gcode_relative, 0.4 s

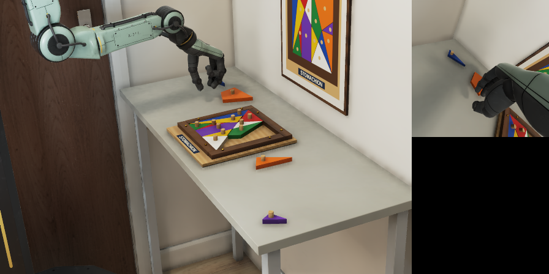R 582 39 69, -1 -1 -100, 100 8 -1, 23, tips 19 35 148, 31 77 150, 8 77 150, -14 48 80. Base. Camera -303 -1739 834, 40 81 -43, 88 -47 -6

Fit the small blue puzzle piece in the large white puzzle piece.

G91 G1 X60.4 Y81.8 Z-0.7 A-0.1 B-0.3 C25.7 S22.8
